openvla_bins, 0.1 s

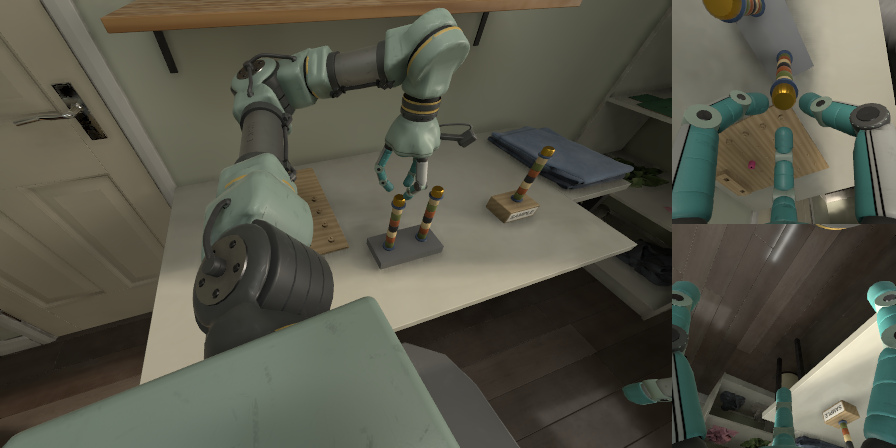R 408 189 267, 0 70 72, -38 -66 64, 142, tips 0 -82 147, 71 41 147, -71 41 147. L 137 -78 530, 1 69 72, 32 68 -66, 31, tips 0 24 147, 20 -12 147, -21 -12 147. Base. Head 67 46. Camera 551, 0 -70 -72

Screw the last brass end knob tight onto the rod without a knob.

128 128 128 128 128 128 255 128 128 128 128 128 128 128 128 128 128 128 128 128 128 128 57 128 128 128 128 128 128 128 128 128 128 128 128 128 128
